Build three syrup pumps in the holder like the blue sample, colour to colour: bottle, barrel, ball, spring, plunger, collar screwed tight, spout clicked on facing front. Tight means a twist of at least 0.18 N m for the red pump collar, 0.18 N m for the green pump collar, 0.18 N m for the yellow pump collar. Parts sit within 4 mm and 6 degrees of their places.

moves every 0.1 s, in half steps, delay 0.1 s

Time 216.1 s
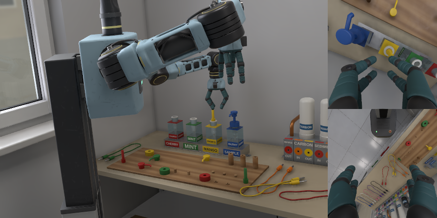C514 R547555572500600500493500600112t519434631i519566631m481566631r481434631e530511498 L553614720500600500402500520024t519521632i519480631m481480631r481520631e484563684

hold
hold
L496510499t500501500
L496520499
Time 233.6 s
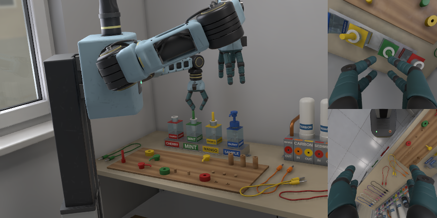C514 R547555571500600500493500600112t519434631i519566631m481566631r481434631e530511498 L530617736499600500402499520022t518519631i519480631m481480631r481520631e470561691

hold
Lt501508503
hold
hold
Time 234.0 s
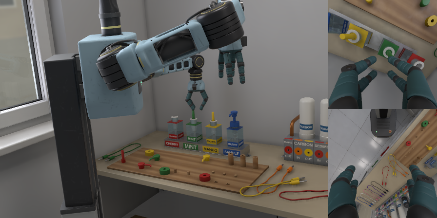C514 R547555571500600500493500600112t519434631i519566631m481566631r481434631e530511498 L530617736499600500402499520023t519519631i519480631m481480631r481520631e470561691

Lt501509503
L498518501
L498506499
L499494498t501509503
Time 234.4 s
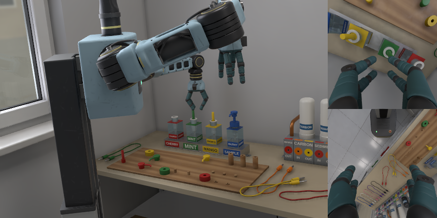C514 R547555571500600500493500600112t519434631i519566631m481566631r481434631e530511498 L530617736499600500402499520024t519520631i519480631m481480631r481520631e470561691

L498482499
L490472495
L469462487501506498500t500501500
L446462473499514498500t499494498
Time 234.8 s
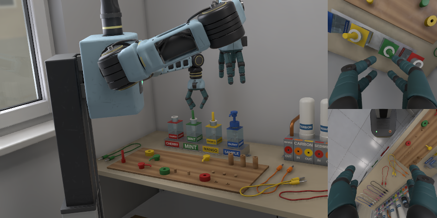C514 R548555573500600500493500600112t519434631i519566631m481566631r481434631e530511498 L530615736499600500402499520032t519528634i519480631m481480631r481520631e468560691

L414480459499522498500t499493498e398506500
L393502449498528499500t499494498e385534481
L375522448500530500500
L368532450500530500500
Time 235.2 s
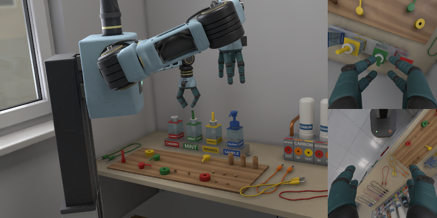C514 R547555572500600500493500600112t519434631i519566631m481566631r481434631e530511498 L518613730501600500405501532025t518521632i519480631m481480631r481520631e453560692

L366538451501530502500
L365540449501530502500
L367544447501530502500
L369546446501530502500
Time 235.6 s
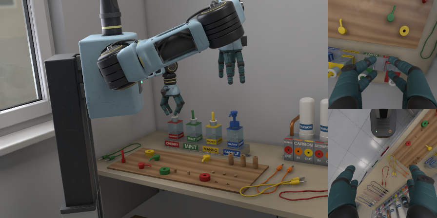C514 R547555572500600500493500600112t519434631i519566631m481566631r481434631e530511498 L497619722501600500412501547024t518520631i519480631m481480631r481520631e434569683

L371548447499532502500e402516413
L371550447499532502500e410508410
L374552449499532502500e421514399
L375554448500530500500e433518391
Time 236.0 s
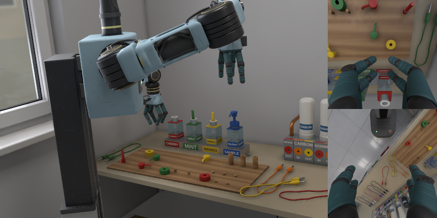C514 R547555572500600500493500600112t519434631i519566631m481566631r481434631e530511498 L477627714501600500422500562024t518520631i519480631m481480631r481520631e417572669

L377554448500530500500e451528379
L379556447500530500500e465528377
L382558448501530502500e477528377
L389560452501528502500e493528387
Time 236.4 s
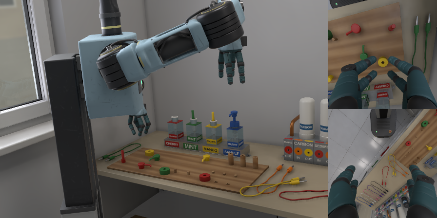C514 R547555572500600500493500600112t519434631i519566631m481566631r481434631e530511498 L457636706501600500433501574024t518520631i519480631m481480631r481520631e408576650

L410554458501524502500e502524410
L434544468499518502500e502514439
L463528480501512502500
L481514491
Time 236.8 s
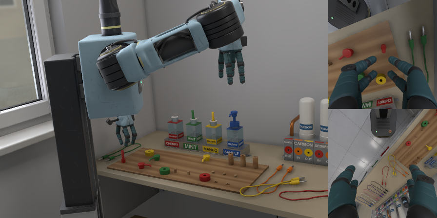C514 R547555572500600500493500600112t519434631i519566631m481566631r481434631e530511498 L444644700500600500443500582024t518520631i519480631m481480631r481520631e407579634

hold
hold
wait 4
L500500500
hold
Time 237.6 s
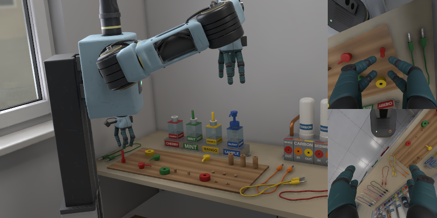C514 R547555572500600500493500600112t519434631i519566631m481566631r481434631e530511498 L442645700500600500445500583024t518520631i519480631m481480631r481520631e406579632

hold
hold
L499520498
L499538498
L499546498
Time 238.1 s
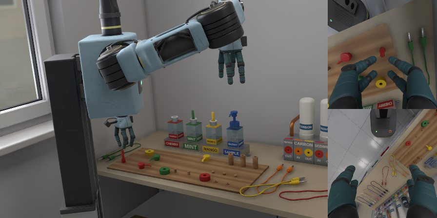C514 R547555572500600500493500600112t519434631i519566631m481566631r481434631e530511498 L442646700500600500445500583024t518520631i519480631m481480631r481520631e407580633

L499540498
L498526499500500500500
hold
hold
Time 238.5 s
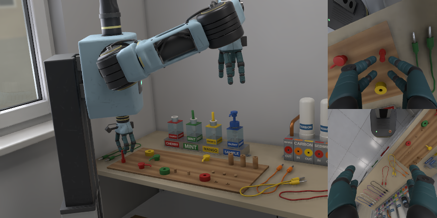C514 R547555572500600500493500600112t519434631i519566631m481566631r481434631e530511498 L442653700500600500445500583024t518520631i519480631m481480631r481520631e408581633

Lt500494500i500505500m500505500r500495500
hold
Lt500494500i500505500r500495500
Lt500494500i500505500m500505500r500495500
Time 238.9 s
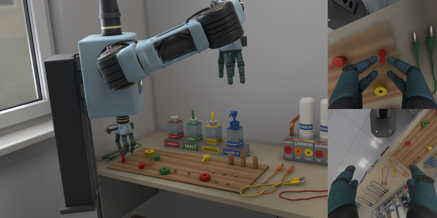C514 R547555572500600500493500600112t519434631i519566631m481566631r481434631e530511498 L442653700500600500445500583017t518516631i519483631m481483631r481517631e408581633

Lt500494500i500505500m500505500r500495500
Lt500494500i500505500m500505500r500495500
Lt500499500i500501500m500505500r500495500
Lm500505500r500495500
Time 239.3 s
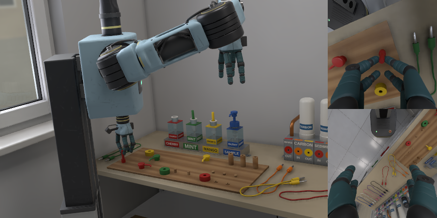C514 R547555572500600500493500600112t519434631i519566631m481566631r481434631e530511498 L442653700500600500445500583009t518511632i519486632m481488631r481512631e408581633

Lm500505500r500495500
Lm500505500r500495500
Lt500495498i500507497m500503498r500496498
Lt500491497i500512496m500507496r500492496
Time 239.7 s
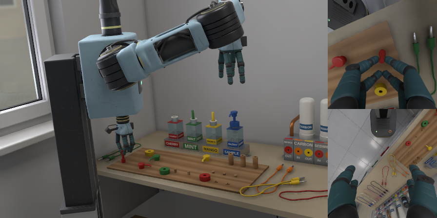C514 R547555572500600500493500600112t519434631i519566631m481566631r481434631e530511498 L442653700500600500445500583010t518512632i519486632m481493631r481507632e408581633

Lt500489495i500516493m500511493r500488493
Li500515494m500511494
hold
Lt500491496
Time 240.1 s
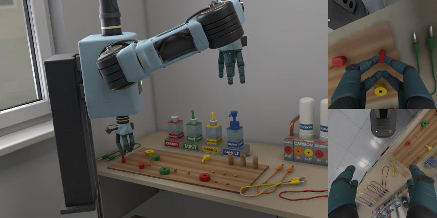C514 R547555572500600500493500600112t519434631i519566631m481566631r481434631e530511498 L442653700500600500445500583006t518509631i519487631m481494630r481505630e408581633

Lr500490495
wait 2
L502466501499502498500
L511432507501504496500
L533408527502510493500e494488529
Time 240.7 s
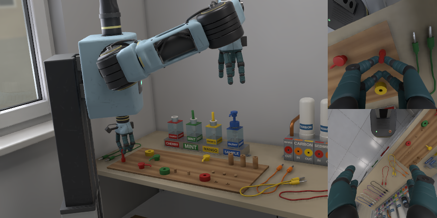C514 R547555572500600500493500600112t519434631i519566631m481566631r481434631e530511498 L443651700500600500445500584006t518509631i519487631m481494630r481505630e408581633

L558402547503516491500e504494553
L581408565505522488500e518502578
L592414574505524488500e529502594
L597420579504524486500
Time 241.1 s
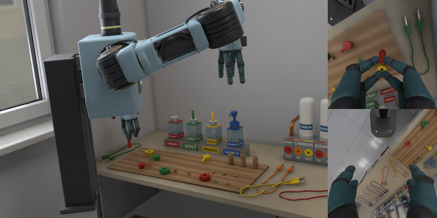C514 R547555572500600500493500600112t519434631i519566631m481566631r481434631e530511498 L452636708505600501453501588006t518509631i519487631m481494630r481505630e408580640

L600424580504524486500
L600428582504522486500
L603432584504522486500
L603434584504522486500
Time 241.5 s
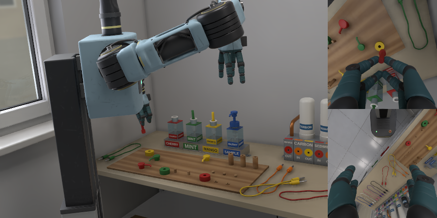C514 R547555572500600500493500600112t519434631i519566631m481566631r481434631e530511498 L468624721513599502465503593006t518509631i519487631m481494630r481505630e415579657

L605438585504524484500
L606442587502524485500
L606446587502522485500
L607456589502522485500
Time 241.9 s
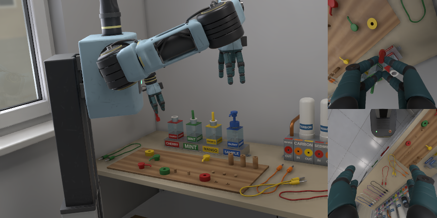C514 R547555572500600500493500600112t519434631i519566631m481566631r481434631e530511498 L486615735520598500478505597006t518509631i519487631m481494630r481505630e426575673

L603470584504520486500
L578498564503516489500
L548522542504510493500
L520528519503506495500
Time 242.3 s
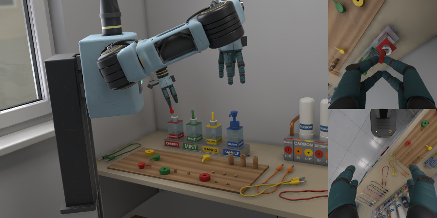C514 R547555572500600500493500600112t519434631i519566631m481566631r481434631e530511498 L502612748527596497489506599006t518509631i519487631m481494630r481505630e441567686

hold
hold
L498502499
hold
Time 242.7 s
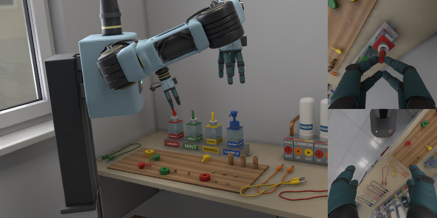C514 R547555572500600500493500600112t519434631i519566631m481566631r481434631e530511498 L503615749528596498491505599006t518509631i519487631m481494630r481505630e444566688

hold
hold
L498500499
L498504499t500492497i500516493
L498508499
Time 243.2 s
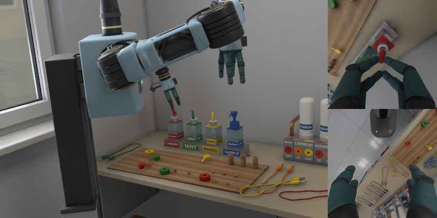C514 R547555572500600500493500600112t519434631i519566631m481566631r481434631e530511498 L504615750528596498491505599006t518509631i519487631m481494630r481505630e444566688

L498510499
L495508497
L493504498499500502500
L501502498498500515500
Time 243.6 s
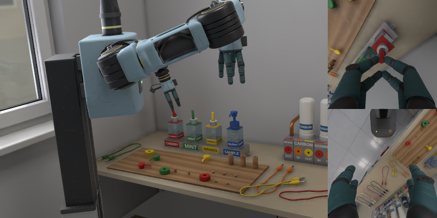C514 R547555572500600500493500600112t519434631i519566631m481566631r481434631e530511498 L503617750528596498491505599006t518510631i519487631m481494630r481505630e445567687

L512502498497500530500
L522506497496500541500
L523506499494500544500
L518506503497500537500
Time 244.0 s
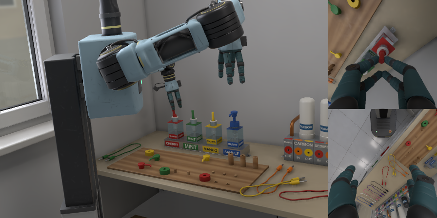C514 R547555572500600500493500600112t519434631i519566631m481566631r481434631e530511498 L506618750513599495490506599006t518510631i519487631m481494630r481505630e450563690

L509506503498500528500
L503504503
hold
hold
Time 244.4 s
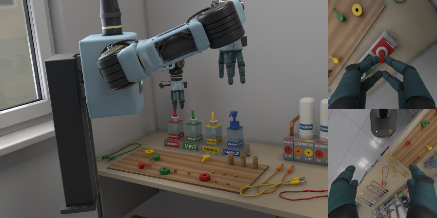C514 R547555572500600500493500600112t519434631i519566631m481566631r481434631e530511498 L507619750498600494489506599006t518510631i519487631m481494630r481505630e461557693

hold
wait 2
Lt500496498i500508497m500505497r500495497
Lt500501500i500499500m500499500r500499500
Lt500502500i500498500m500498500r500502500
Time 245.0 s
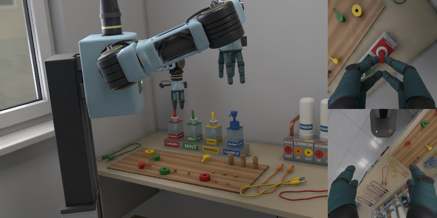C514 R547555572500600500493500600112t519434631i519566631m481566631r481434631e530511498 L507619750497600494489506599007t518511631i519487631m481494630r481506630e462557693

Lt500504500i500496500m500496500r500504500
Lt500509500i500490500m500490500r500512500
Lt500509500m500489501r500512501
Lt500506500i500496500
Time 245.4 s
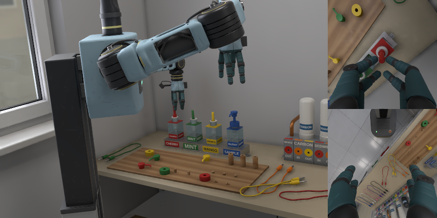C514 R547555572500600500493500600112t519434631i519566631m481566631r481434631e530511498 L507619751497600494489506599019t518517631i519481631m481488630r481512630e462557693

Lt500502500
Li500502500r500503500
hold
L497486497504500499500m500499500
L496464495509500495500
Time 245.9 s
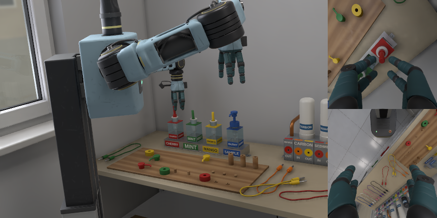C514 R547555572500600500493500600112t519434631i519566631m481566631r481434631e530511498 L507619750498600494489506599025t518521631i519479631m481481631r481520631e462557693

L496454495513500494500
hold
L496480495
hold
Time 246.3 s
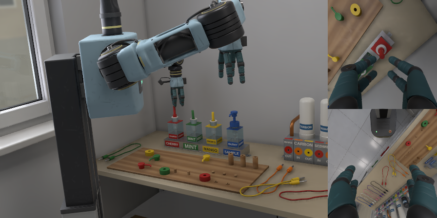C514 R547555572500600500493500600112t519434631i519566631m481566631r481434631e530511498 L507614750500600500489500599025t518521631i519480631m481480631r481520631e456556694

hold
hold
hold
hold
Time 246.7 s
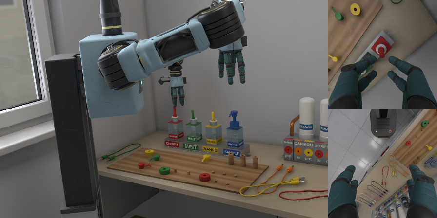C514 R547555572500600500493500600112t519434631i519566631m481566631r481434631e530511498 L508613750500600500489500599025t518521631i519480631m481480631r481520631e455556694

L494496495
L494496494
hold
hold
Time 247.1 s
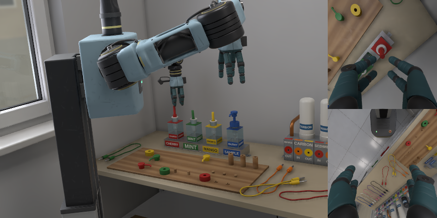C514 R547555572500600500493500600112t519434631i519566631m481566631r481434631e530511498 L507613750500600500489500599025t518521631i519480631m481480631r481520631e455556694

hold
hold
L497498478
L498498461
L497500461
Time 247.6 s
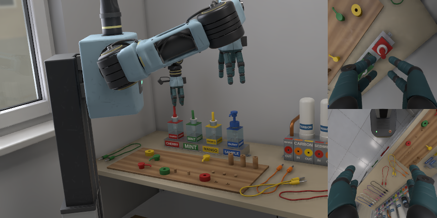C514 R547555572500600500493500600112t519434631i519566631m481566631r481434631e530511498 L507613749500600500489500599025t518521631i519480631m481480631r481520631e454557693

L496504474
L496514487
L497524490
L500536492
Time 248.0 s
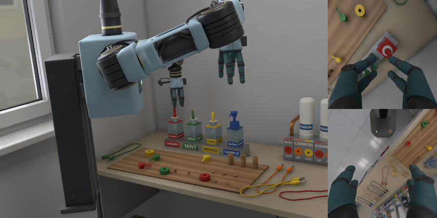C514 R547555572500600500493500600112t519434631i519566631m481566631r481434631e530511498 L507614745500600500489500599024t518520631i519480631m481480631r481520631e451559692

L500544492
L499536496
hold
hold
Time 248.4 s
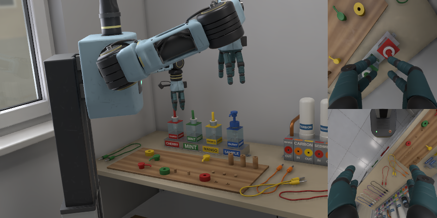C514 R547555572500600500493500600112t519434631i519566631m481566631r481434631e530511498 L507618744500600501489499599022t518518630i519480631m481480631r481520631e451560692

hold
hold
Lt501503502
L498520499
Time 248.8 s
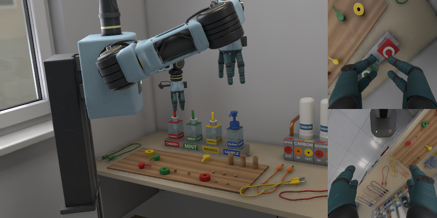C514 R547555571500600500493500600112t519434631i519566631m481566631r481434631e530511498 L507618744499600502489498599022t518518630i519480631m481480631r481520631e452560692

L497512497t501504503
L496498493
L494486494t500504503
L494476494
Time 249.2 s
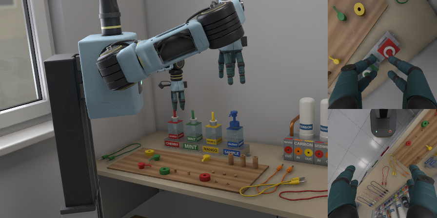C514 R547556572500600500493500600112t519434631i519566631m481566631r481434631e530511498 L507617744499600501489499599024t519520631i519480631m481480631r481520631e451560692

L488468487498494499500t500512501i500491500m500491500r500509500
L478460469499484498500t500509499
L460470452500472500500t500506498
L444490440500462500500t500500499m500496500
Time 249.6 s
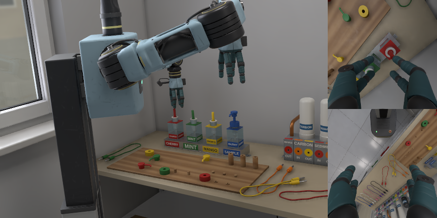C514 R547555572500600500493500600112t519434631i519566631m481566631r481434631e530511498 L506613741500600500485500599041t519530632i519473631m481474631r481527631e448561691

L433516439498456501500t500499499
L431536444498454501500
L430552448498452501500
L433562451499452502500
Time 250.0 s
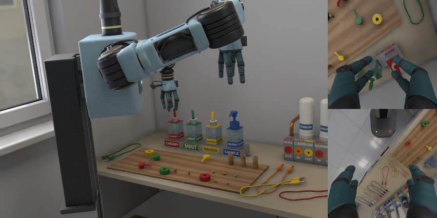C514 R547555572500600500493500600112t519434631i519566631m481566631r481434631e530511498 L496615732501600500462500593042t519529631i519471631m481471631r481529631e438569684

L436568455501452502500
L438572456501454502500
L440574460500454500500
L440576462500454500500
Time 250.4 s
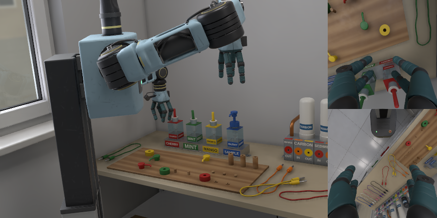C514 R547555572500600500493500600112t519434631i519566631m481566631r481434631e530511498 L486626725500600500439500579042t519529631i519471631m481471631r481529631e430576675

L443578465500452500500
L444580467500452500500
L446580468500452500500
L446582468500454500500
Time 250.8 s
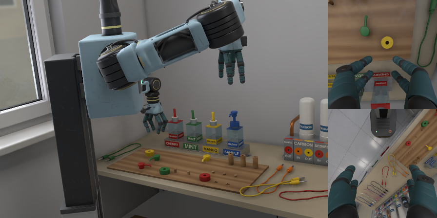C514 R547555572500600500493500600112t519434631i519566631m481566631r481434631e530511498 L477639720500600500420500561042t519529631i519471631m481471631r481529631e425582665

L451576471500456500500
L457568475500462500500
L468552483500472500500
L480530489
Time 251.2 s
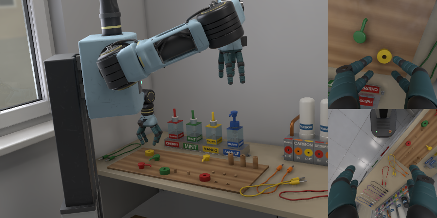C514 R547555572500600500493500600112t519434631i519566631m481566631r481434631e530511498 L469651716500600500408500540042t519529631i519471631m481471631r481529631e422585657

L490512495500492500500
hold
hold
hold
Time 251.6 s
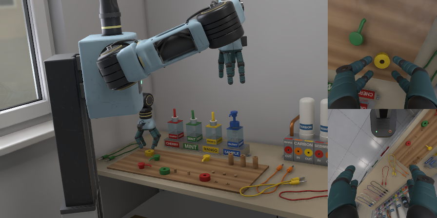C514 R547555572500600500493500600112t519434631i519566631m481566631r481434631e530511498 L468654715500600500406500535042t519529631i519471631m481471631r481529631e422586655

hold
hold
L502500499
hold
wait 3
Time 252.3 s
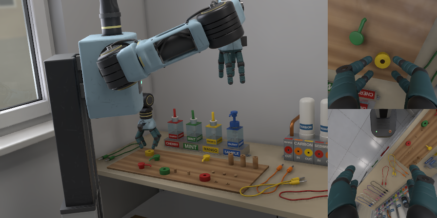C514 R547555572500600500493500600112t519434631i519566631m481566631r481434631e530511498 L468654715500600500406500535042t519529631i519471631m481471631r481529631e423587655

L498520499
L498542499
L498550499
L499544498
L499526498
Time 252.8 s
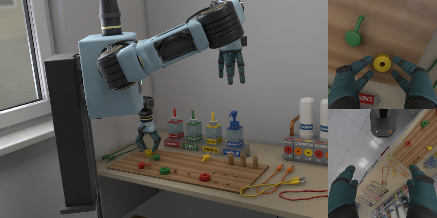C514 R547555572500600500493500600112t519434631i519566631m481566631r481434631e530511498 L468659716500600500406500535042t519529631i519471631m481471631r481529631e424587655

hold
L497504497
Lt500494500i500506500m500506500r500494500
Lt500488500i500512500m500512500r500488500
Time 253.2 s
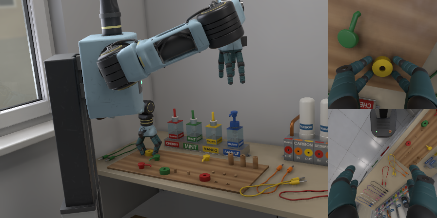C514 R547555572500600500493500600112t519434631i519566631m481566631r481434631e530511498 L468663716500600500406500535042t519529631i519471631m481471631r481529631e425588655

Lt500488500i500512500m500512500r500488500
L499498498t500498500i500505499m500504499r500496499
Lt500496498i500508497m500508497r500493497
Lt500493497i500513495m500513495r500488495
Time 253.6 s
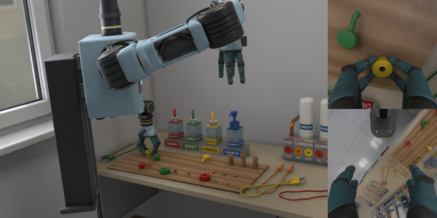C514 R547555572500600500493500600112t519434631i519566631m481566631r481434631e530511498 L468663716500600500406500535025t519521632i519479632m481479632r481521632e425588655

Li500512496
hold
hold
L501466498501496502500
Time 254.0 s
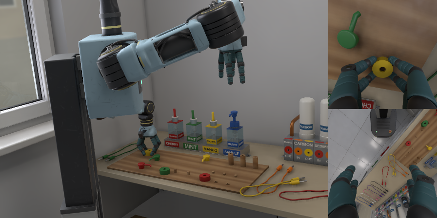C514 R547555572500600500493500600112t519434631i519566631m481566631r481434631e530511498 L468663715500600500406500535023t519520630i519481631m481481630r481520630e425588655

L506432498501488502500
L525406499500474500500
L544400499500462500500
L567404500500454500500
